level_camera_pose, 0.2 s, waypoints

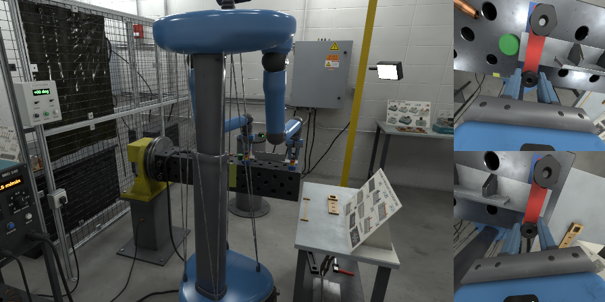R 419 569 1602, 0 100 1, 99 0 11, 35. L 134 569 1695, 0 100 0, 95 0 -30, 34. Base. Camera 791, 0 31 95, 100 -1 0
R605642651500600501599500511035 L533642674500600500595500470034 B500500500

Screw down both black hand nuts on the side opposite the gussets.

R605642650501600501596500472047 L534642674500600500577500436046
